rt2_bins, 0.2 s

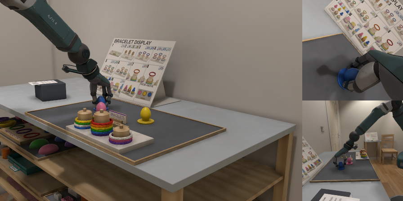R 445 476 829, 0 0 -100, 65 76 0, 25, tips 15 26 125, 24 66 126, 7 66 126. Base. Camera 551 -781 1135, 7 97 -23, 100 -7 0

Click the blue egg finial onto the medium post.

0 128 128 128 128 128 128 227 128 133 126 128 127 127 128 128 128 128 128 128
